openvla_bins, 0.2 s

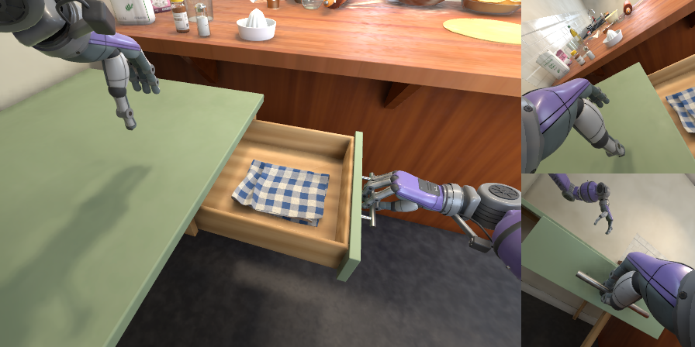R 242 66 536, -65 33 69, -67 -67 -32, 0, tips 15 39 123, 22 46 123, 4 48 122, -12 50 120. L -203 -121 399, 1 63 78, -5 78 -63, 85, tips 15 3 124, 22 -96 126, 4 -97 125, -13 -97 122. Base. Head 6 46. Camera 1149, 0 -70 -72

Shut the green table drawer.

117 126 130 128 128 128 0 128 128 128 128 129 128 128 128 128 128 128 128 128 128 128 128 128 128 225 128 128 128 128 128 128 128 128 128 128 128 128 128 128 128 128 128
